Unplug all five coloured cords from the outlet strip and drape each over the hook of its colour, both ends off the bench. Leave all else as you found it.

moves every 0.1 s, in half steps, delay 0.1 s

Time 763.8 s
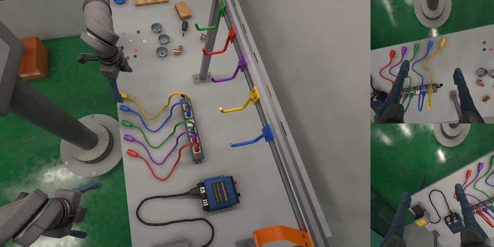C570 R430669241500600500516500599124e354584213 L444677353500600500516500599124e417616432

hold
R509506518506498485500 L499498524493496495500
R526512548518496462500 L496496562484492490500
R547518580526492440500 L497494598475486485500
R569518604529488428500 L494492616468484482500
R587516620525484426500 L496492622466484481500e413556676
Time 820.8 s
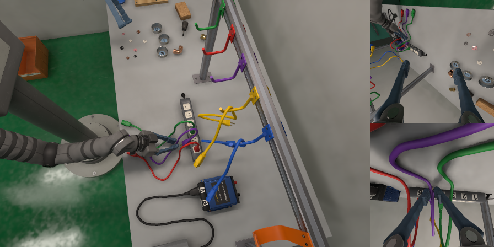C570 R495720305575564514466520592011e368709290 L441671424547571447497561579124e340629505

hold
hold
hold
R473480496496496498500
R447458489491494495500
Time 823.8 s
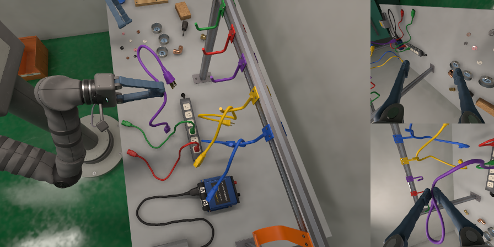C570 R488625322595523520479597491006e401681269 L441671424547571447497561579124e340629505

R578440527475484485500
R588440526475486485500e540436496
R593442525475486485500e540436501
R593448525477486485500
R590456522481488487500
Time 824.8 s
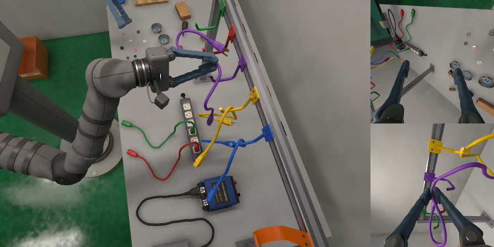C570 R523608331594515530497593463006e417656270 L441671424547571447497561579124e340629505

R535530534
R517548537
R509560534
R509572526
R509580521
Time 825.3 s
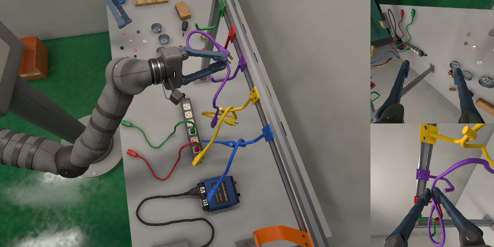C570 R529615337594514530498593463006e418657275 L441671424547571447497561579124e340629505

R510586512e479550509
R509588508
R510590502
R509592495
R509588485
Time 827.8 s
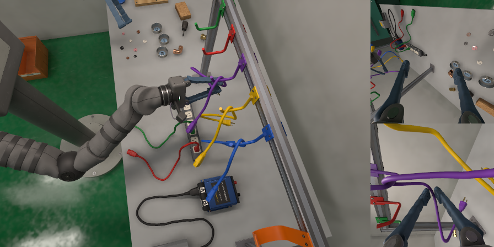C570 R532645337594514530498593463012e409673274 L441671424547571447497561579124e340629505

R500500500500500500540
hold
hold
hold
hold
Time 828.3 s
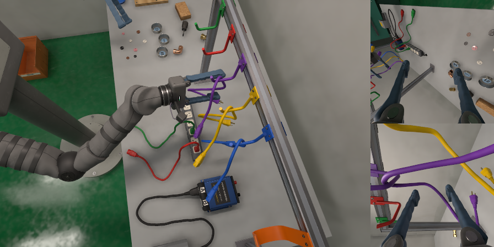C570 R532645337594514530498593463075e409673274 L441671424547571447497561579124e340629505

R481500492
R440498479
R400498468
R376496461
R385498467
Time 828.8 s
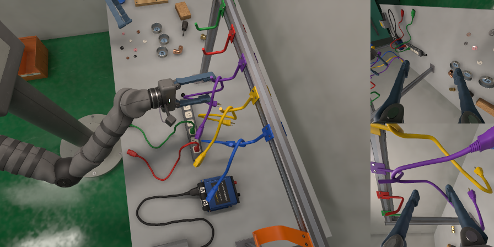C570 R522645333595514530498593463075e405676269 L441671424547571447497562579124e340629505

R424498476e459530469
R463500489e480516488
hold
R497500500
hold
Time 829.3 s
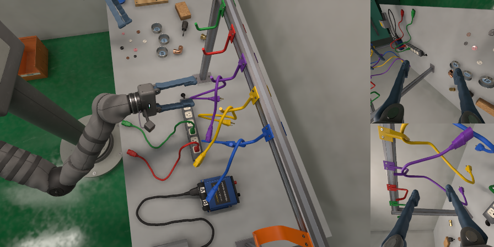C570 R510645330594514530498593463075e398682262 L441671424547571447497561579124e340629505

hold
hold
hold
R493520482520510509465
R485540463542520520500
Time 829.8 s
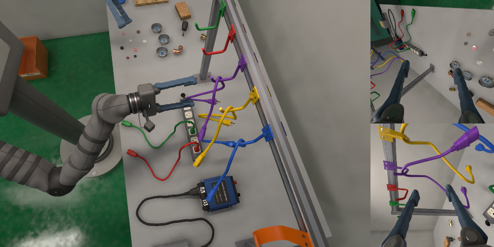C570 R510645330595514529498593463075e398682262 L441671424547571447497561579124e340629505

R478556451559528525500
R476560445564530528500
R476564442564532528500
R476564442565532530500
R476566445565532530500
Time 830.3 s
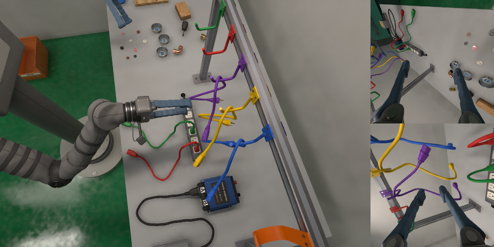C570 R505656320596522519477597505040e390693270 L441671424547571447497561579124e340629505

R476566445565532530500e457546571
R476566445565532530500
R475566443564532531500
R473566445564532531500
R474566446564532531500
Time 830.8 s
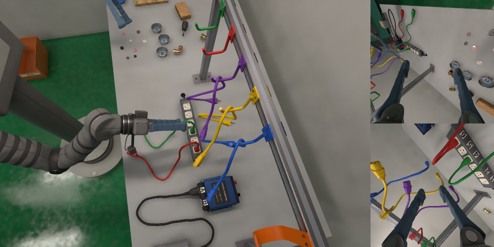C570 R500669308593535512464577554040e381702283 L441671424547571447497561579124e340629505

R474566446565532530500
R474566446565532530500
R474564446564532531500
R476564448564532531500
R474564449564532531500e500496554
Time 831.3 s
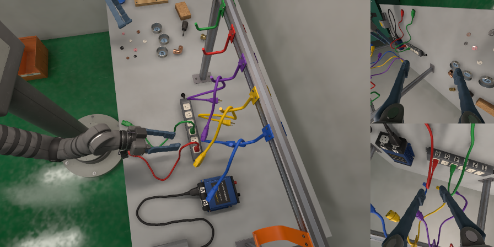C570 R495683297586549512468535588040e376705295 L441671424547571447497561579124e340629505

R475562450561530528500e503494549
R482544465544522519500
R491524482523512512500
hold
hold
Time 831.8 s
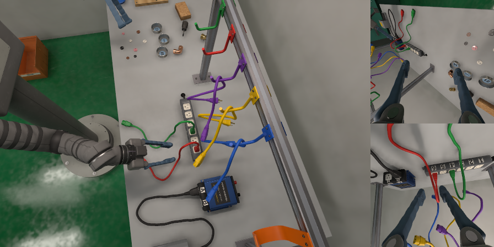C570 R491692289581557516480501598040e376705303 L441671424547571447497561579124e340629505

R500500500500500500500
hold
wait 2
R533524506
R565548514500500500491
R586564520
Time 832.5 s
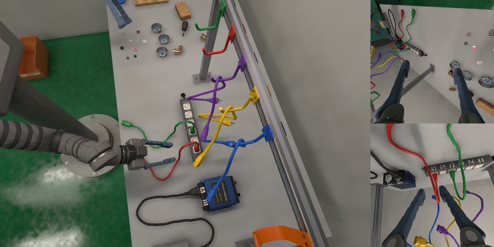C570 R492693290580557516481500598040e377704303 L441671424547571447497561579124e340629505

R585564526
R580558528
R572554532
R564548528
R559544525
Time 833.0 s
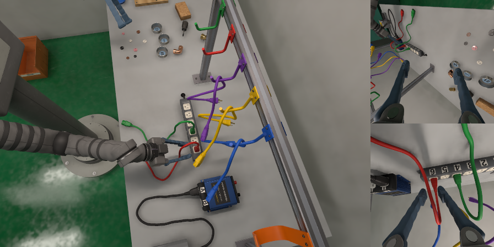C570 R509705295580558516480500598031e382701300 L441671424547571447497561579124e340629505

R552538517
R546532512
R532524508
R519514505
hold
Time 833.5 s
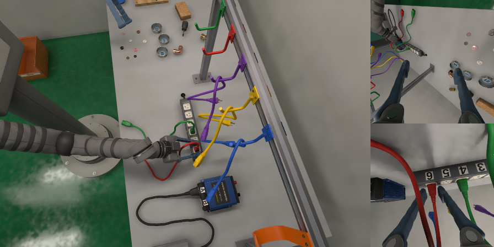C570 R520713299580558516480500598031e388698299 L441671424547571447497561579124e340629505

hold
R503500500
R502500499500500500469
hold
hold
hold
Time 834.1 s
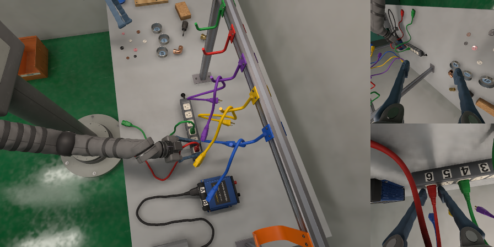C570 R521714299580557516481500598031e388698299 L441671424547571447497561579124e340629505

hold
hold
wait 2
R492494496501500494500
R486488496502500493500
R497488497498500501500
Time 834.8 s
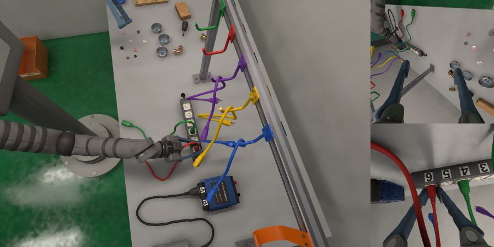C570 R521714299581556516480500598021e388698299 L441671424547571447497561579124e340629505

R510488500499500511500
R500488497498500504500
R489486496501500492500
R497484497501500494500
R510486500499500506500
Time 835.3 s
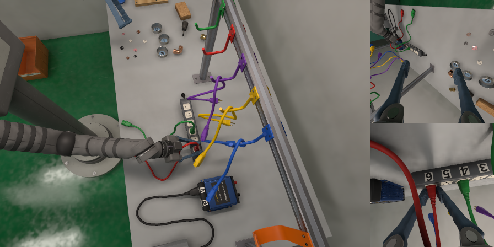C570 R521714299581556516480500598021e388698299 L441671424547571447497561579124e340629505

R500484497500500503500
R489484496501502492500
R497482497501502494500
R510484500498500504500
R500484497500500503500
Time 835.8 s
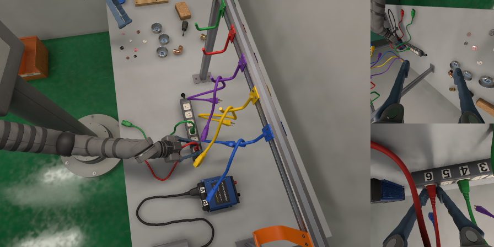C570 R521713299580557516481500598021e388698299 L441671424547571447497561579124e340629505

R489482496501500492500e484512505
R497482497501500494500
R510482500498500504500
R502482499498500501500
R489480496501500492500
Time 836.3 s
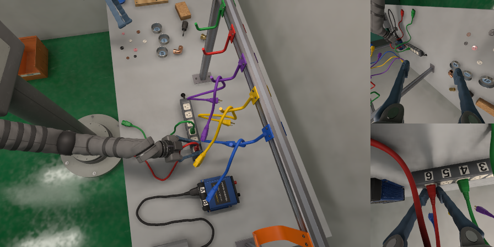C570 R521713299579560516480500598021e389697300 L441671424547571447497561579124e340629505

R499480498502500493500
R510480500498500504500
R502482499498500501500
R492480496501502492500
R499480498502502493500
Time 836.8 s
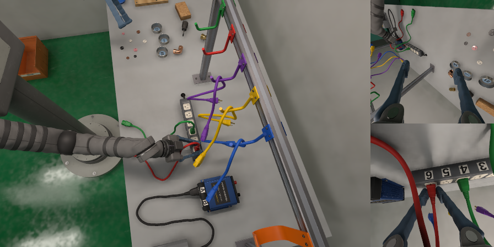C570 R521713299579559516480500598021e390696300 L441672424547571447497561579124e340629505

R510482500500500503500
R502482499500500500500
R490480498501500492500
R499480498501500494500
R511480501499500506500
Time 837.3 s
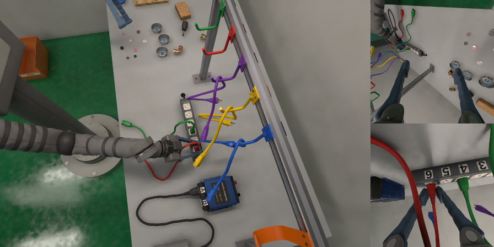C570 R520712299580558516480500598021e389697300 L441672424547571447497561579124e340629505

R510480500499500506500
R502476499500500497500
hold
R497478497
R499480498
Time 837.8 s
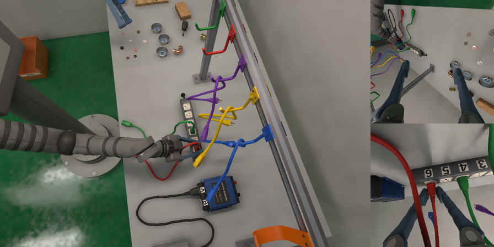C570 R521711299579559516480500598020e390696300 L441671424547571447497561579124e340629505

hold
hold
R490484498501502492500
R486486496501502489500
R500488497500500497500
R514492501498500510500
